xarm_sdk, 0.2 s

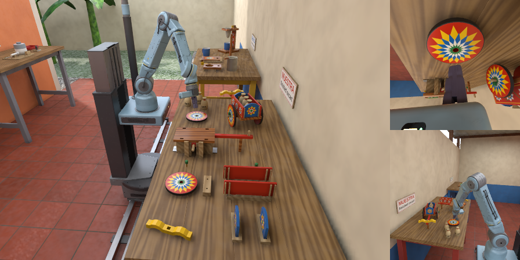R 411 -265 75, 20 -35 -92, 86 52 -1, 0. Base. Camera 515 -1509 637, -7 86 -50, 100 8 -1
arm.set_servo_cartesian([411.1, -265.0, 74.9, -179.1, 23.5, 121.6])
arm.set_gripper_position(0)
base.move(0.0, 0.0, 0.0)

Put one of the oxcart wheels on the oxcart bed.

arm.set_servo_cartesian([414.2, -263.5, 59.8, -179.9, 23.9, 120.3])
base.move(0.1, 0.0, 0.0)
